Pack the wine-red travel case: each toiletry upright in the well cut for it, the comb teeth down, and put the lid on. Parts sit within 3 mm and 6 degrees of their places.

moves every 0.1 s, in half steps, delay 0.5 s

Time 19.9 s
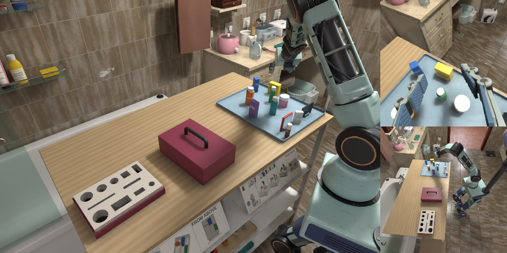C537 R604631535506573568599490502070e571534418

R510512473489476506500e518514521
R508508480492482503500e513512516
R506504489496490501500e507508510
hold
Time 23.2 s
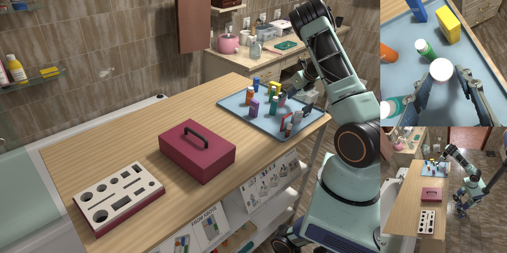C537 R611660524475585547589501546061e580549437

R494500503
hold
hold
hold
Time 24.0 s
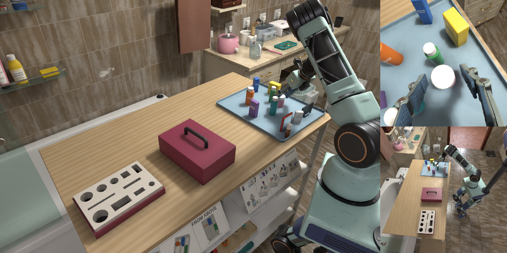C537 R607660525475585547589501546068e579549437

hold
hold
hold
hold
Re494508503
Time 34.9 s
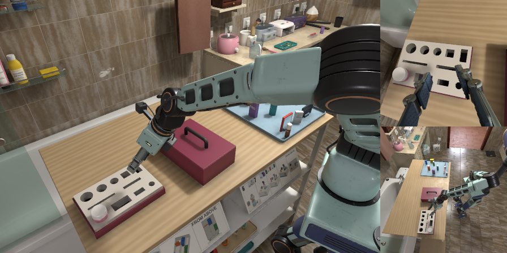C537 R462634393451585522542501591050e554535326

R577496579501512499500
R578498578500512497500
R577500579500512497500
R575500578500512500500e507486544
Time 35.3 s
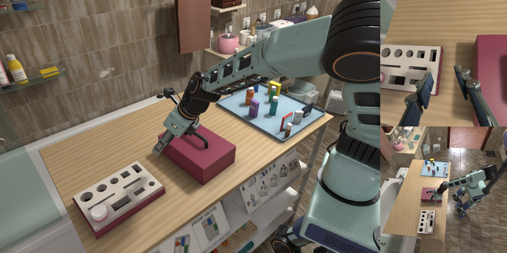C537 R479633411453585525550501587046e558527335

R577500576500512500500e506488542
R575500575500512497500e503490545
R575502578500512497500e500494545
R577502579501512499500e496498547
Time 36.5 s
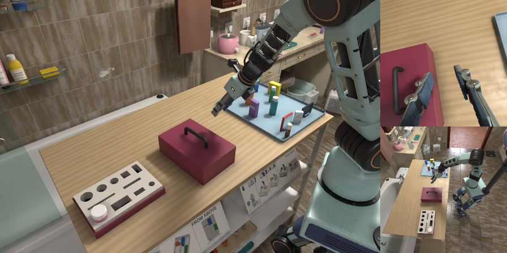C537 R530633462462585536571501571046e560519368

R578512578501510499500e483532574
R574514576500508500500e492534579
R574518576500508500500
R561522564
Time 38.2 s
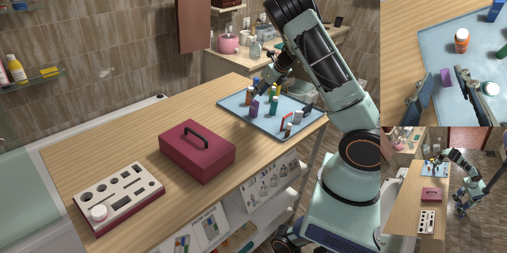C537 R570643503470586542581500558046e555536409

R500516500
R499516499
hold
R500502500
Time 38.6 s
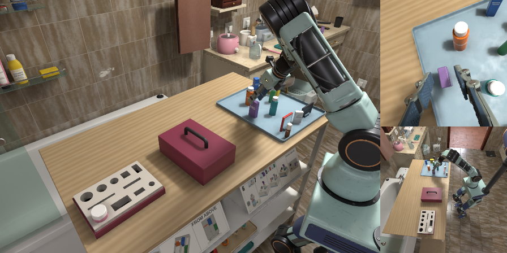C537 R570652503471586542583500556046e554540413

hold
R500500500500502500465
hold
R500500500
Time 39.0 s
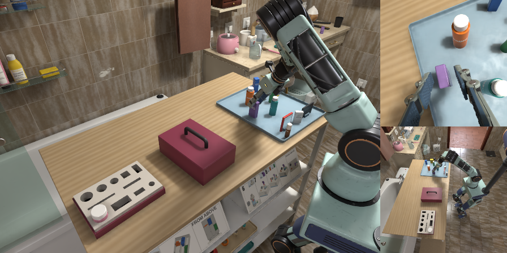C537 R570655503471586542583500556046e553541414

hold
hold
hold
hold
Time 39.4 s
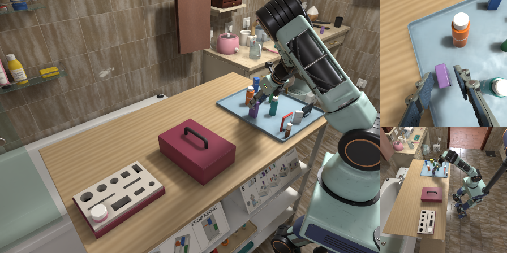C537 R570655503472586543584500555036e553541414

hold
hold
hold
R500486500e496496493
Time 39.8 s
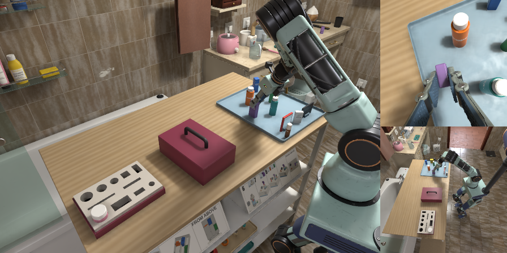C537 R571655503472586543584500555019e553541414

R499466499e500486483
R492438494500498500500e508466463
R483414489e510454445
R465410473e507450425
R445420459500498500500e503452412
R431438448e500460409
R424452441500496500500e498468411
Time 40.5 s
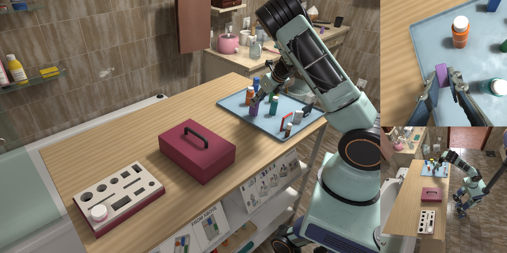C537 R570650503472586542584500555019e553538410

R416462437
R414470434499496499500
R414478434499496499500
R412484432499496501500e490500422
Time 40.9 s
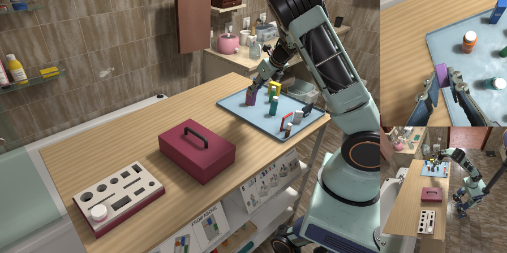C537 R561631496471586543583500556019e554528392

R409488432499496501500
R414492434500496500500
R411494434500496500500
R412496432500496500500
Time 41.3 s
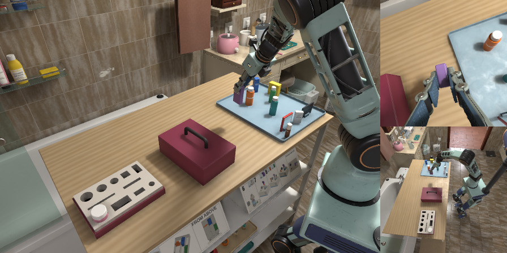C537 R543624482471586542582499558019e554523373

R412498432500496500500
R414500434499496501500
R412500432499496501500
R414502434500496500500e479536445
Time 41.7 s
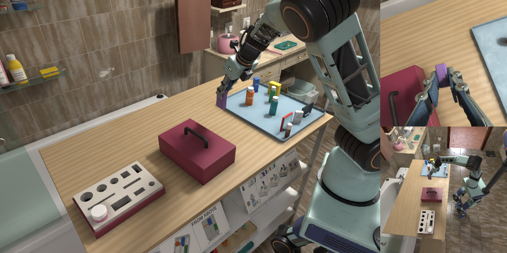C537 R524621468469586541580500560019e551526357

R412504432500496500500e477538446
R412506432500496500500e482538453
R414508434499496501500e483538458
R414510434499496501500
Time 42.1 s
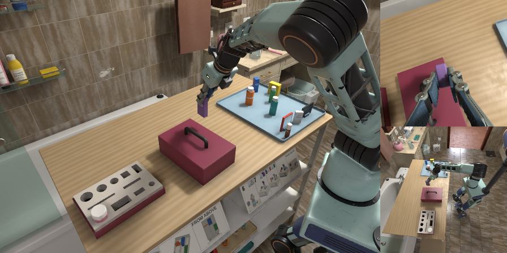C537 R504621453468586540579500562019e547532343

R412514435500496500500
R412516432500496500500
R414520434500496503500
R416528437500496503500
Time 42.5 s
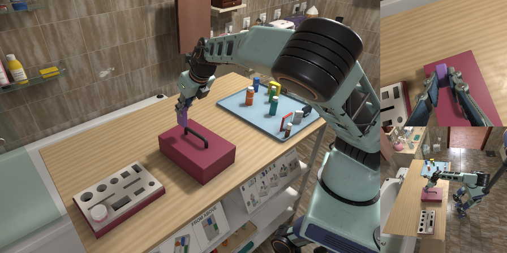C537 R485622438468586539577499564019e542541331

R422540442
R431554448
R456562465499498501500
R482562484
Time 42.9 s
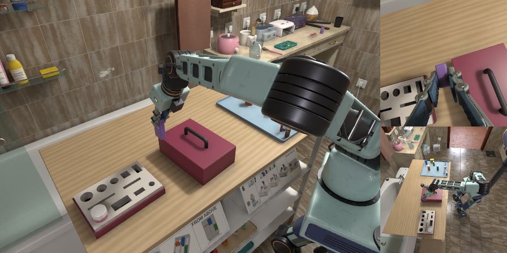C537 R466625423467586539575499566019e538551324

R494546497
R500528500
R501512501
hold
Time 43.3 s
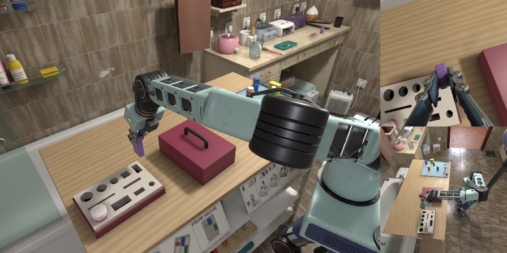C537 R449635411466586538574499567019e533561321

hold
hold
R501500499
R504504496
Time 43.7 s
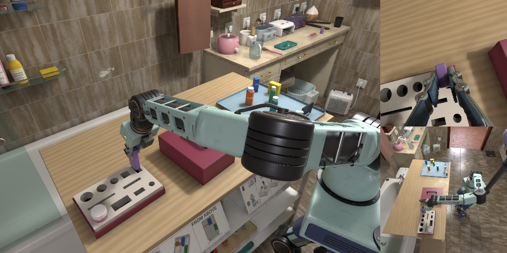C537 R448644410466586538574500567019e531564322

R506508497
R503510500
R500512500
R500512500
R500510500
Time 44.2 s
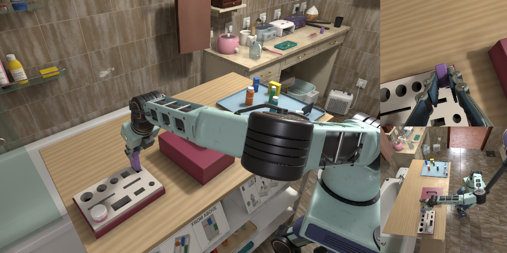C537 R448644410466586538574500567019e532564321

R500510500
R500512500
R500510500
R500510500e499512496
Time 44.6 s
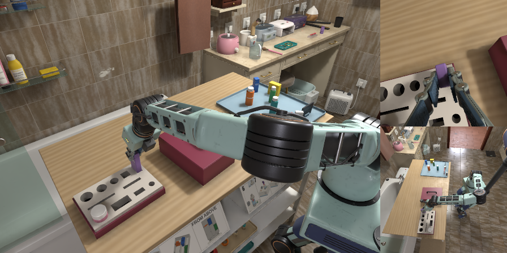C537 R449647410466586538574500567019e531565321

R500510500e499512496
R500510500
R500510500
R500510500
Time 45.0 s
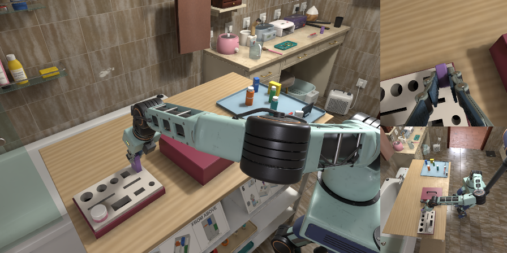C537 R449649410466586538574500567019e531565321

R501512499
R501512499
R500510500
R500508500
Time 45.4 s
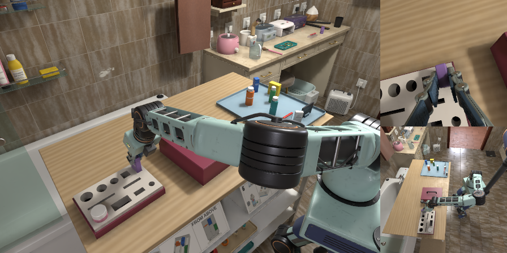C537 R449651410466586538574500567019e530567321

hold
hold
R500504500500500500510
R500500500500500500507
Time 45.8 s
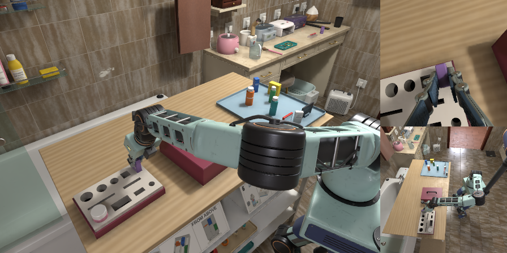C537 R449653410465586538574500567019e530568321

R499484501
R500466500
R500446500
R506430503
R530436516
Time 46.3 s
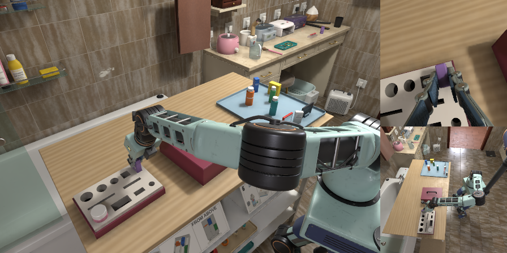C537 R449654410465586538574500567025e530568321

R557452531500504500500
R578468541500508500500
R589478547501514499500
R595486549500520497500
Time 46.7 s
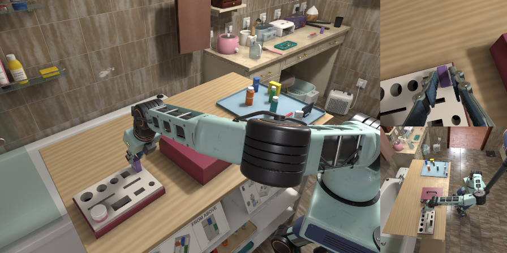C537 R449645410465586538574500567026e532563321

R595490549500524497500e511488494
R598492552501526499500e506496494
R596492551501528499500
R595494549501530499500
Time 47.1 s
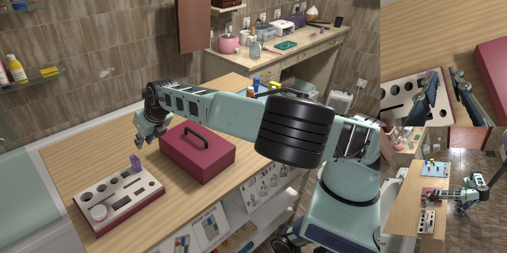C537 R463635417466586539577501564026e538554321

R596494551501530499500
R596496551501528499500
R596498551500528497506
R596498551500530497500
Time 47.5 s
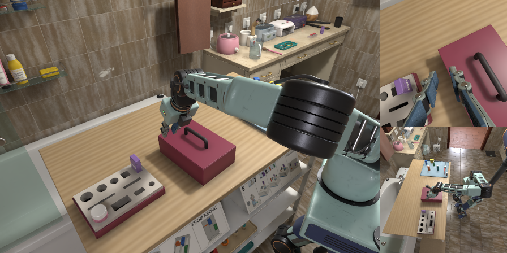C537 R484633428474586545587500550026e541551320

R596498551501530499500
R595498549500528500500
R598498549500528500500
R598500549501528499500
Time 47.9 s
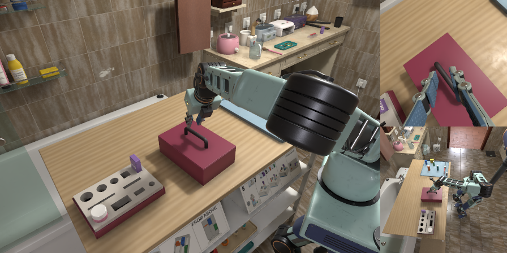C537 R505632439484586549595500530026e540550323

R595500549501528499500e472510545
R595500549501530499500e472508554
R598500549501530499500e476502561
R598500549501528499500e477502568
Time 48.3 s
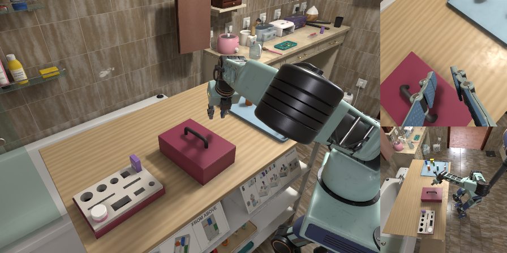C537 R526632450495586551600500508032e536549330

R598502549500528500500
R596504551500528500500
R595504549501528499500
R595504547501528499500
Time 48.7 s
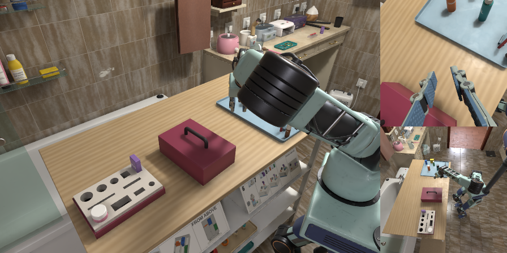C537 R547632461507586551599500487032e531549342

R596504548501528499500
R595506549501528499500
R595508549501528499500
R596512548500528500500
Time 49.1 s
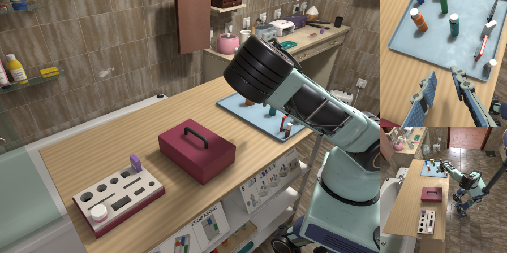C537 R569632472517586548594500466032e528548360

R593514548500528500500
R592516547501526499500
R592518547501524499500
R591524545503520500500
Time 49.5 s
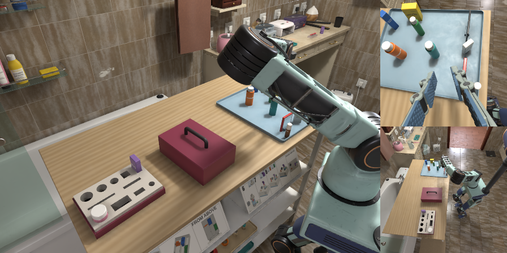C537 R593634484529585543583500444032e528551382

R586534544503514500500
R569538535501508499500
R547540524501504499500
R525534514
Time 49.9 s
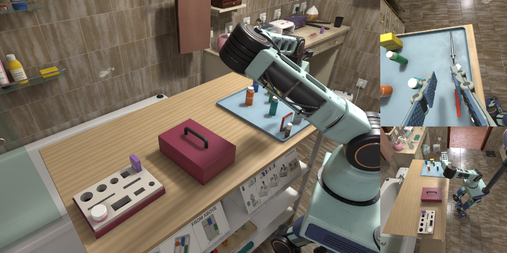C537 R611637493536586537572499430032e532557404

R508524506
R501510501
hold
hold
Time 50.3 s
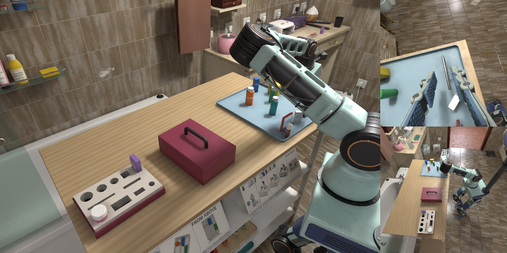C537 R629644501540585533564499424032e541561420

hold
R494512500500502500500
R493526499
R494536500
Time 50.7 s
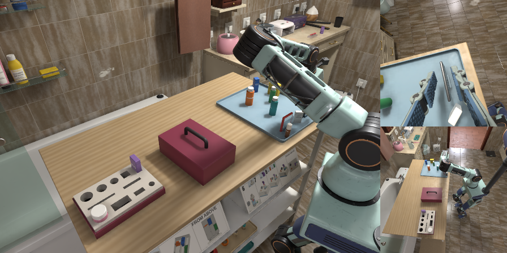C537 R631648503540585534564500423032e542562421

R499540499
R499532499
R500518500
R500512500
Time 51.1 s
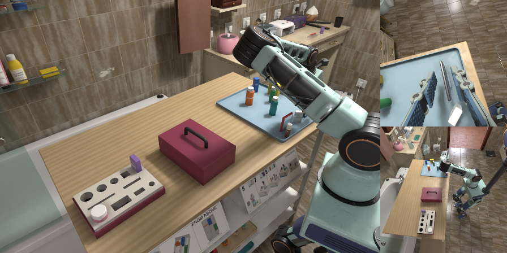C537 R630651503541585533564500423032e541564422

R501510499
R500506500
hold
hold
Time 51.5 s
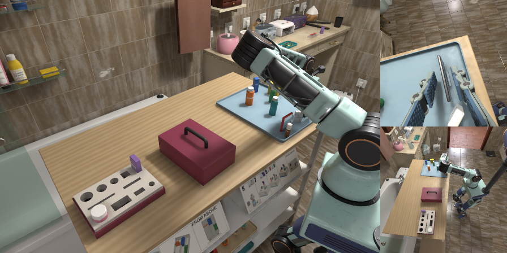C537 R630658503541585533564500423032e541566423

R500500500500502500468
hold
hold
hold
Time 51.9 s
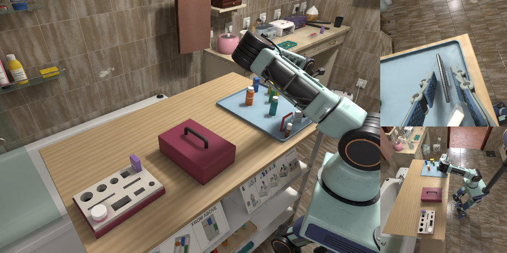C537 R630659503541585533564500423032e541567424

hold
hold
hold
hold
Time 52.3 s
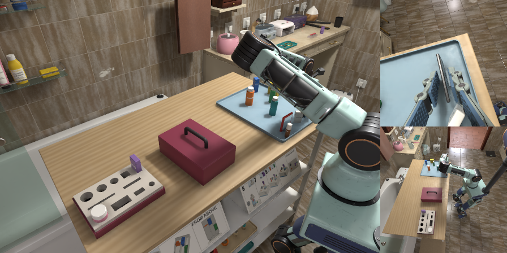C537 R630659503541585533563500422005e541567424

R500486500e499498496
R500468500e497490492
R500440500e497478483
R496418499e496470476
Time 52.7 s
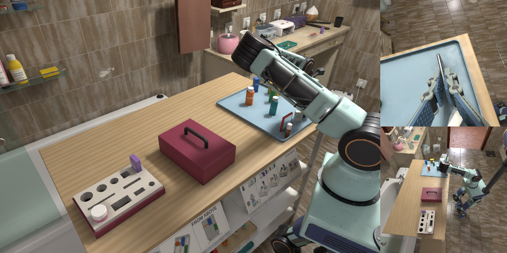C537 R630659503541585533563500422005e541567424

R479414487499496501500e486468460
R458426475500494500500
R435442461500488500500
R418456452500480500500
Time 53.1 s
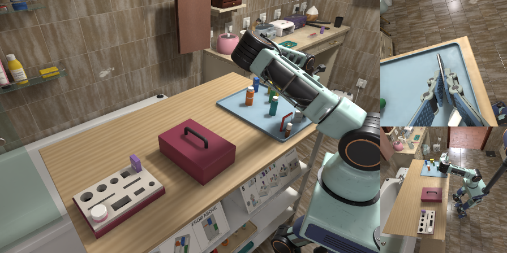C537 R630652503541585533563500422005e541565422

R414470448499474499500
R414478448499468499500
R419482451499464499500
R425486453499464501500
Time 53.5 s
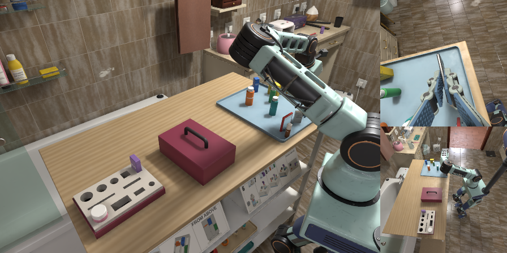C537 R621636497538585536567501426005e536557409

R428490456499464501500
R428492456499462499500
R428492456499462499500
R429492458499464501500
